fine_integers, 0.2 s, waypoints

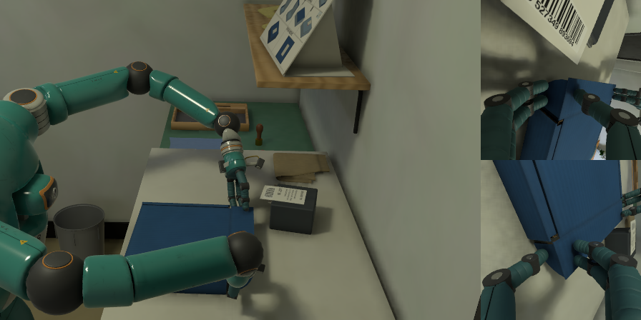R 610 -121 58, -1 71 -71, 24 69 69, 33, tips 0 -26 145, 12 25 147, -12 25 147. L 616 149 54, 21 -68 -70, 20 -67 71, 33, tips 0 25 146, 12 -25 147, -12 -25 146. Base. Camera 594 -1054 765, 1 90 -43, 100 1 4
60987,-12115,5766,-3353,-27938,-11599,3313,0,-2561,14528,1151,2469,14677,-1152,2456,14685,61638,14886,5432,23300,3474,1521,3327,0,2541,14550,1152,-2459,14651,-1152,-2533,14641,0,0,0

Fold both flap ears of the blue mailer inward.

60991,-12070,5675,-3296,-28051,-11676,3235,0,-2466,14588,1152,2479,14672,-1152,2390,14689,61645,14822,5367,23294,3382,1494,3300,0,2521,14538,1151,-2456,14676,-1152,-2499,14610,7,-47,4
